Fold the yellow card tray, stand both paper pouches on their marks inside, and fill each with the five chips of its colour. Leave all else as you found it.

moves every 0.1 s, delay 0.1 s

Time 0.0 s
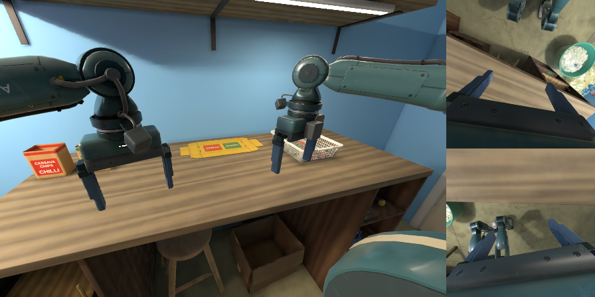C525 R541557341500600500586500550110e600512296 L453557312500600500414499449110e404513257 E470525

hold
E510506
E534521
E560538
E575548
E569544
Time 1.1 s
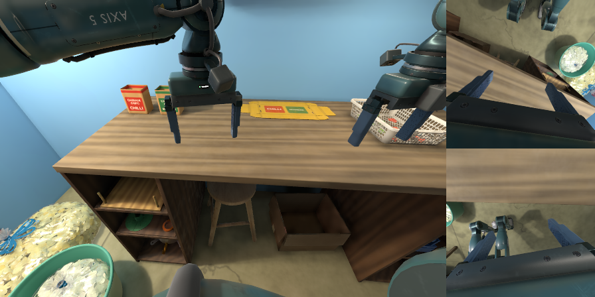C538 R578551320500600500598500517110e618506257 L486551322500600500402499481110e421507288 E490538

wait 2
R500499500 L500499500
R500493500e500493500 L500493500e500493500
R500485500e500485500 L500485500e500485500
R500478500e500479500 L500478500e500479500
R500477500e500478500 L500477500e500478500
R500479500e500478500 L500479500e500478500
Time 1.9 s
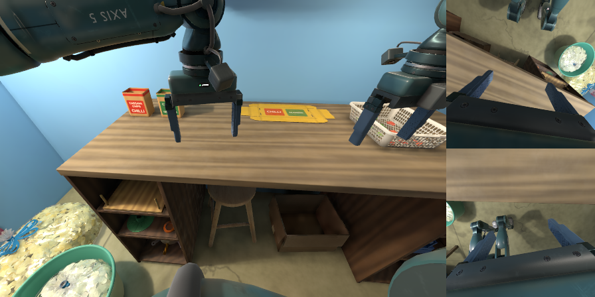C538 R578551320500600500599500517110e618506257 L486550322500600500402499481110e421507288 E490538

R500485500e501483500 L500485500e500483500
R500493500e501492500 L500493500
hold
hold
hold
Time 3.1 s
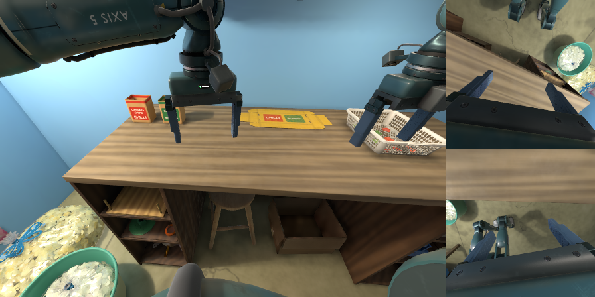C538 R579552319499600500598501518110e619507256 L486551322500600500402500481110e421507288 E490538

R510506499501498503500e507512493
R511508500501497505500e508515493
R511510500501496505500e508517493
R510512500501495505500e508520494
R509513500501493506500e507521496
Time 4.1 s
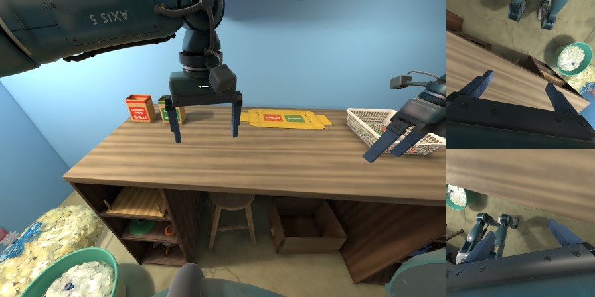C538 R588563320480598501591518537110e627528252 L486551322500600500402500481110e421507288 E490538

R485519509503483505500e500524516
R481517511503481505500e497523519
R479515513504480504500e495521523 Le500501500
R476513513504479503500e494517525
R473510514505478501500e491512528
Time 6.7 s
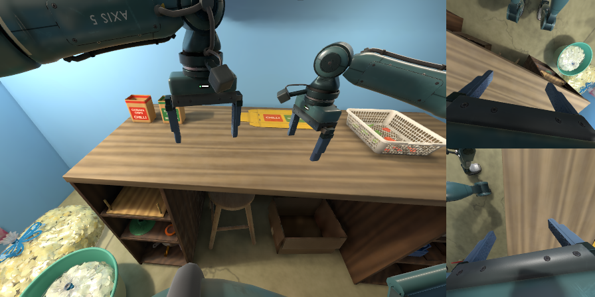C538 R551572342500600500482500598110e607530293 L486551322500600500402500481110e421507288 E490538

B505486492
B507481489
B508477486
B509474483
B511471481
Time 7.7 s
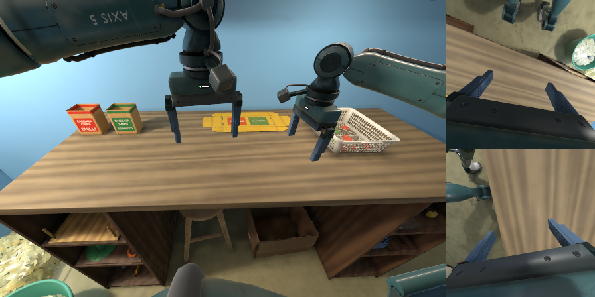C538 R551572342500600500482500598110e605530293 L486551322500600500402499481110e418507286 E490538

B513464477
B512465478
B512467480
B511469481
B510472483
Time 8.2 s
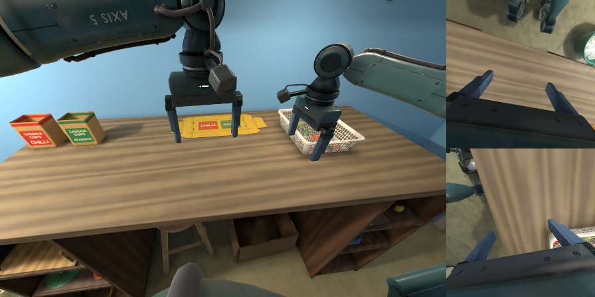C538 R551572342499600500482500598110e605530293 L486551322499600500402499481110e419507286 E490538

B508477485
B507481488
R499500499501500499500 B505486491
B503490494
hold
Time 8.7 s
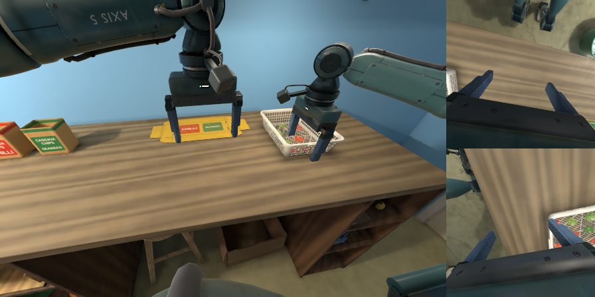C538 R551572342500600500482500598110e607530293 L486551322499600500402499481110e420507287 E490538

R499499500
hold
hold
hold
hold
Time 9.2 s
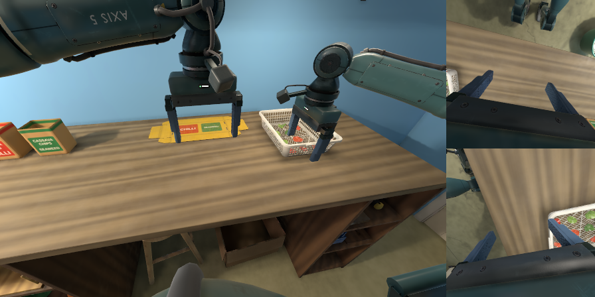C538 R551572342500600500482500598110e607530293 L486551322499600500402499481110e421507288 E490538

hold
R484502520506500501492 L490511523506488497492
R468504541512500502500 L481521546512476495500
R460506549514500502500 L475526556514471494500
R461505549515500503500e471499523 L476525556515471494500
R462505548516500503500e470498521 L476524555515471494500
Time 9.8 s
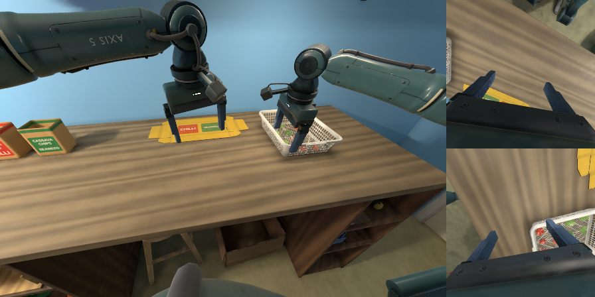C538 R540574355498599514483486597102e600530300 L479558338503599514411509455102e416511288 E490538

R462504549516500503500 L475524555515471494500
R462504549515500503500 L475524555515471494500
R462505549515500503500 L475523555516471493500
R462507548516500503500 L475523555516472492500
R462509548516500503500e462507514 L474523555516472491500e510517508
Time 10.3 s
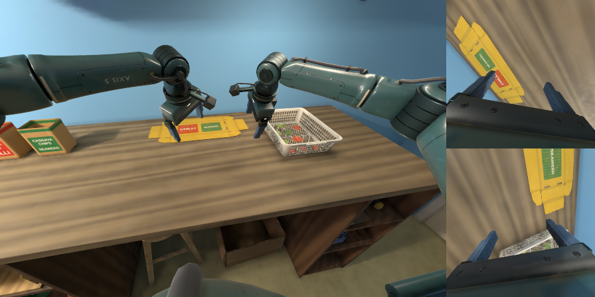C538 R520576382493591540484459590102e582531311 L465571367498591542448535422102e414519291 E490538

R463511548516501503500 L474522555516473489500
R464513547515501503500 L475520555516475487500
R465515545515500502500 L475520554517477486500
R468515540514500502500 L478517549516479487500
R479510525509500502500 L486510532511486491500
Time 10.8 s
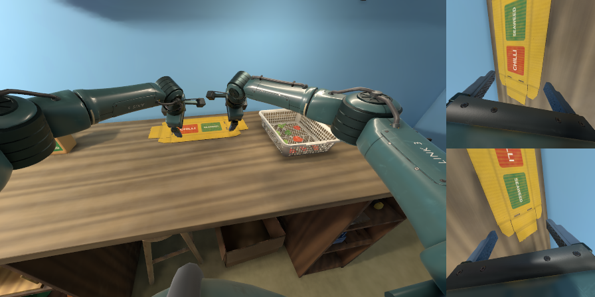C538 R502582404489578561487438577102e559538318 L453582394491578561493561421102e422532296 E490538

R492504511504500501500 L495503514
R499500503502500500500 L499499503502499499500
hold
hold
hold
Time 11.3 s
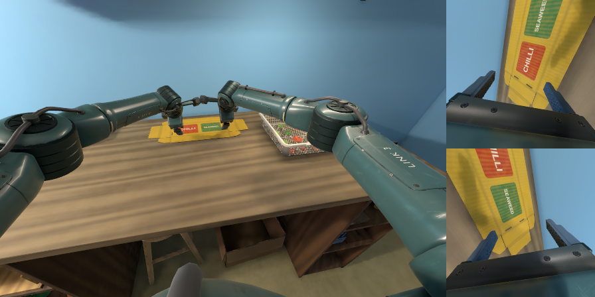C538 R494586413488571570488429570102e550541318 L447586405488571570512571430102e427538297 E490538

R500501501 L500501501
R496506503 L496505503
R492512505 L492509505500499500500
R491514505 L490510506
R493512504 L492509504
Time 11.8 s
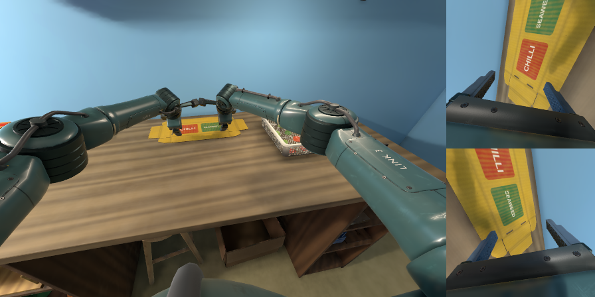C538 R492589415488571570488429570102e547543318 L445588406487571570513571430102e428539297 E490538

R496507503 L496506502
R498503501 L499503501
L500502500
R501502500 L500502500
R501502500 L500502500
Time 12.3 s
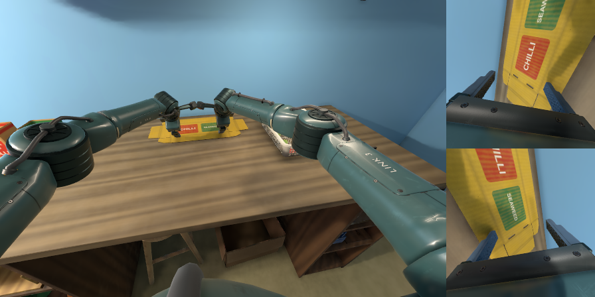C538 R491592415488571570488429570102e543545318 L443591407488571570513571430102e430542297 E490538

R500502500 L500502500
R500502500 L500502500
R500502500 L500502500
R500502499 L500502498
R501502497 L501502497
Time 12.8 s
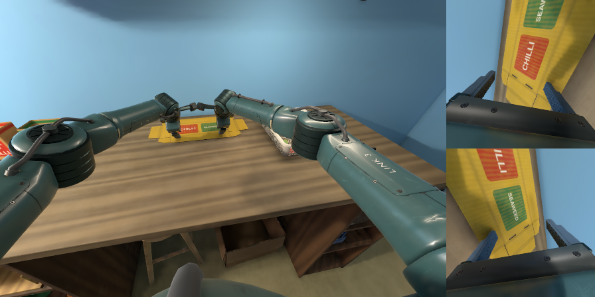C538 R491593415488571570488429570102e543546318 L443592407487571570513571430102e430542297 E490538

R501502495 L500501496
R501503494 L501502495
R501503493 L501502493
R501503493 L501502493
R501503495 L501502495
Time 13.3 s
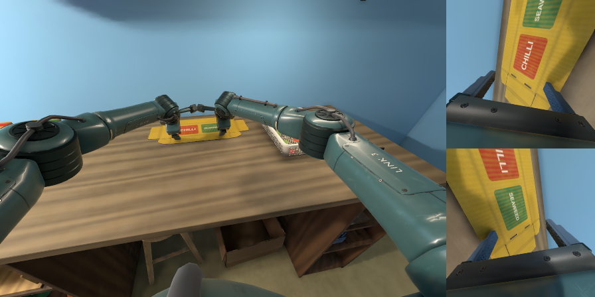C538 R491594413488570570488429569101e547546318 L444592405487570570513571431101e426541297 E490538

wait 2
L500502500
R500503499
R500503497 L500502497
R501503494 L501502494
R501503490 L501503491
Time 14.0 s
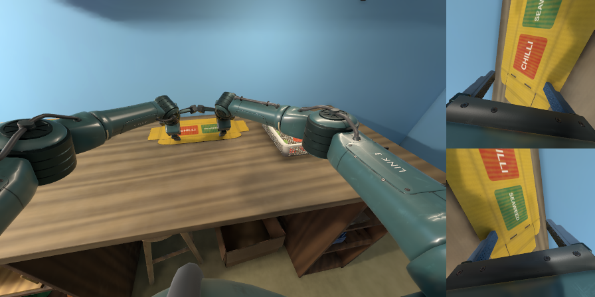C538 R491594412488570570488429569101e549545318 L444592403487570570513571431101e423540297 E490538

R501503487499500500500 L501503488499500500500
R502503485498500500500 L502503485
R502503482 L502503482
R502503479 L502503479498500500500
R502503477 L502503477
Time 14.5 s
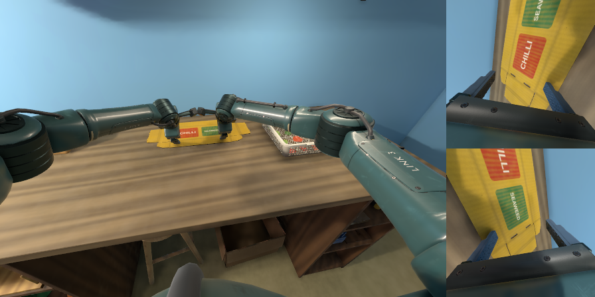C538 R492593406488571569488430570101e556544318 L445592398487571570513571431101e416536295 E490538

R503503477498500499500 L502502477
R503504477 L502502477498500499500
R502503477498500500500 L502502477
R502503477 L503502477
R502503477 L503502477499500500500
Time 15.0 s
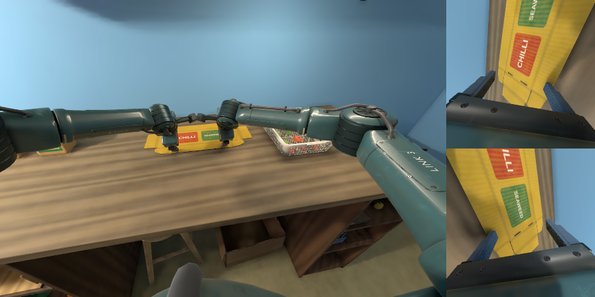C538 R494593393488572568488431571101e565544317 L446593384488572568513569429101e407532291 E490538

R503503477498500499500 L503502478498500500500
R503503476 L502502477
R502503477 L502501478
R502503476498500500500 L502500478499500500500
R503501477 L503501478
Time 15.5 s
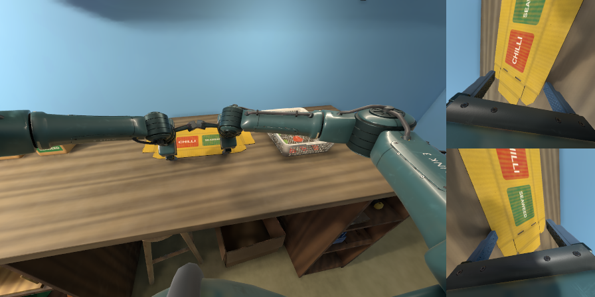C538 R495594380488573567487432572102e571543316 L448593372488573567513568428102e401529287 E490538

R503500478 L503502478
R502501478499500500500 L502503478499500500500
R502502478 L502503478
R502503478499500499500 L502504477498500500500
R503503477 L503504476
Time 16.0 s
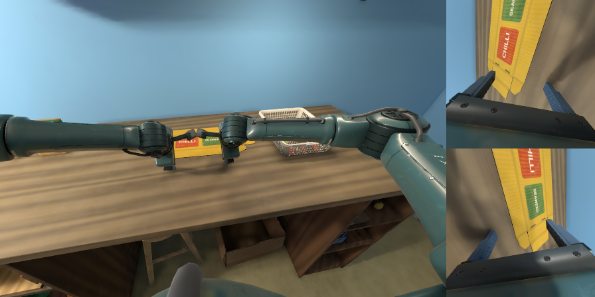C538 R496594368488574566487433573102e576544314 L449594360488574566513567427101e396528284 E490538

R503503476498500500500 L503503476
R503503476 L503504475498500500500
R502504475498500499500 L502504475
R502504475498500499500 L502503475497499499500
R502503475 L503503475
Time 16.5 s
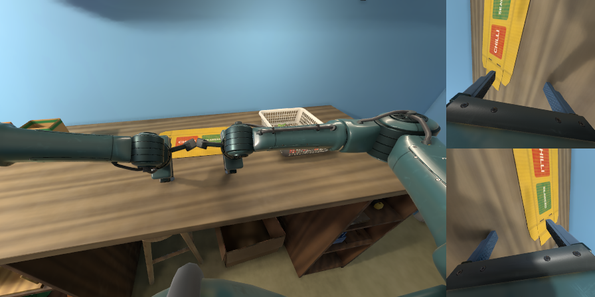C538 R498594357488574566487433573101e579544313 L450594349488574566513567427101e393528282 E490538

R503503475497500500500 L503503475498500500500
R503503475497500499500 L503503476
R502503475 L502503476498500500500
R502503476 L502503475497500500500
R502503476498499500500 L503503475
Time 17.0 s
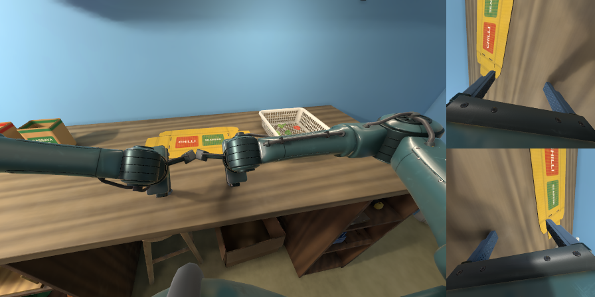C538 R499594344489576564487435575101e580545312 L452594336488575565514566426101e390527280 E490538

R503503476497499499500 L503503476
R502503478 L502503479498500499500
R502503481 L502503482
R501503485 L502503485498500500500
R501503489 L502503489
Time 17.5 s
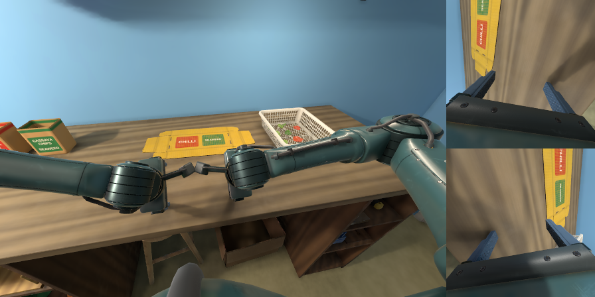C538 R501594333489577563487436576101e581546312 L453594325489576564514565425101e389528279 E490538

R500503493 L501503493498500500500
hold
hold
hold
R499497500 L500497502
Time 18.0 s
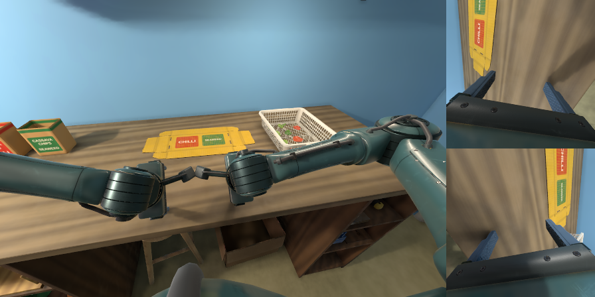C538 R501594330489577563487436575101e580546312 L453594322488577563514564424101e389528279 E490538

R498492505 L499491507
R496486518 L497486520
R495485530 L496485531
R495487542501501501500 L495488543501501500500e505494502
R494491549 L495492550502501500500e507497505
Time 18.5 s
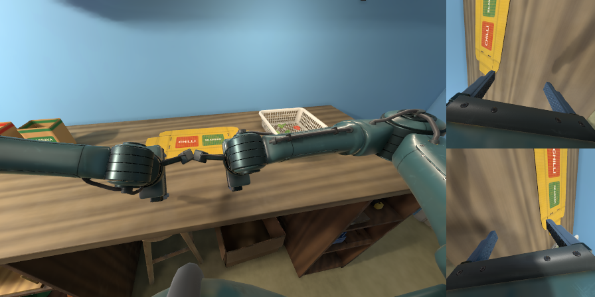C538 R499589340489577562486437576102e580543313 L452588332489578562514563424102e389525278 E490538

R494495553502501501500 L495495554503501500500e511502509
R494498554503501501500 L496498556503501500500e512505511
R494498555 L496498556503502501500e517506514
R494499555503500500500 L496499556e518507514
R494499555503501501500 L496499556503501500500e521508515
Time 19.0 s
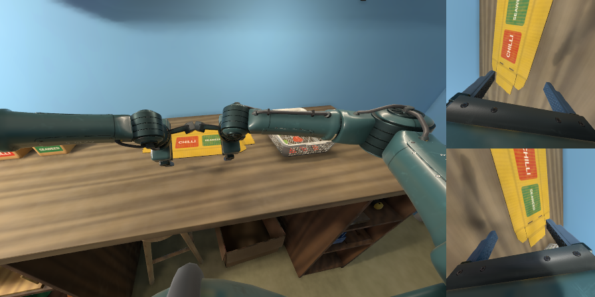C538 R496587369490575565488434574102e576542314 L449587361489575565512566426102e395526283 E490538

R494500555503501501500 L495500556503501500500
R493501555 L495502556503502500500
R493504553503500500500e470502505 L495504554
R493508549 L494508551
R493510545 L494511546
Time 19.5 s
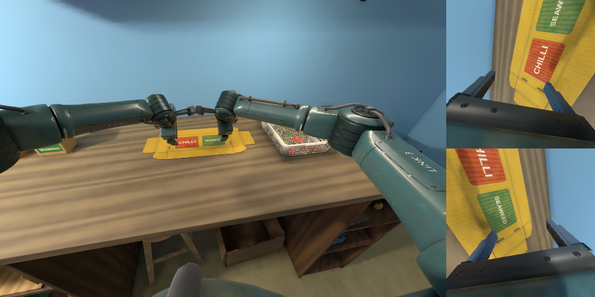C538 R493589398490573568489431572102e562544317 L446588391490573568510569428102e408533291 E490538

R494509530501500501500 L496511530501500500500
R497505513 L498505514
R499500503 L500501504
hold
hold
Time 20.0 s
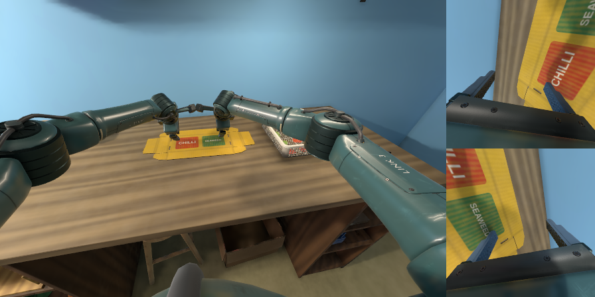C538 R491592408490572569490431571102e551547318 L444591402490572569510569429102e421540296 E490538

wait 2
R500501500
R500502501 L500502500
R500503500 L500503500
R500504500 L500504500
R500504500 L500503500
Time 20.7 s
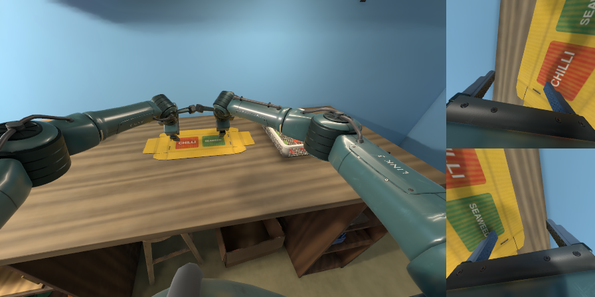C538 R491593408490572569490430571102e550547318 L444592402490572569510569429102e421540296 E490538

R500504500 L500503500
R500504500 L500503500
R500503500 L500504500
R500503499 L500504499
R500504497 L501505497
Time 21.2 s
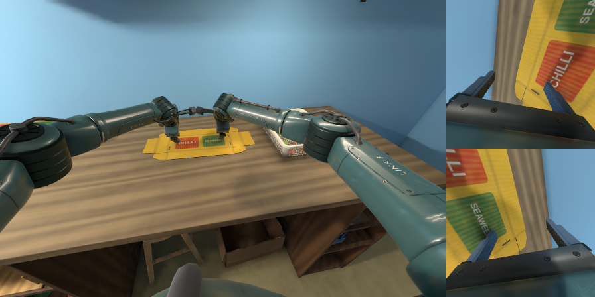C538 R491595408490572569490430571102e550548318 L444594402490572569510569429102e421541296 E490538

R500506494 L501505494
R501506490 L501505490
R501506486498500499500 L502506486
R502506483 L502506482498500500500
R502506481498500500500 L502506480
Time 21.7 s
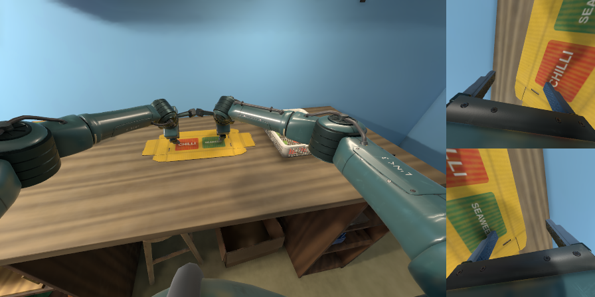C538 R491595405490572569490430571101e554548318 L444594399490571570510570430101e416539295 E490538

R503506480498500500500 L502505479498500500500
R502506480 L502506479
R502506480497501499500 L502506479498500499500
R503506480 L503506479497500499500
R503506480 L503505479
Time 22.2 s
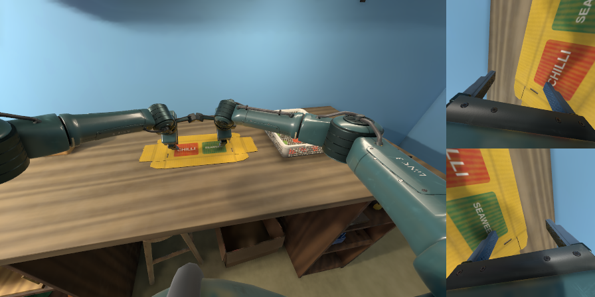C538 R492595396490572568490431572101e561548318 L445594390490572569510569429101e408536292 E490538

R503505480498500500500 L502505479
R502506479 L502505479498500500500
R502506480498500499500 L502505479
R502506480497500499500 L502505479498500500500
R503506479 L502505479
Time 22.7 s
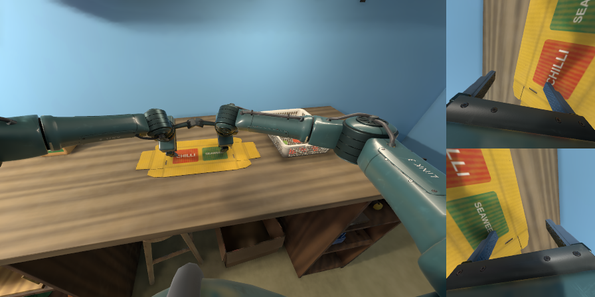C538 R493595386490574567490432573101e567548316 L447594379491574567510568427101e402534289 E490538

R503506479 L502506479498500499500
R503506480498500500500 L502505479497500499500
R502506480 L502505478
R502506479498500499500 L502505479
R502505479 L502505479498500500500
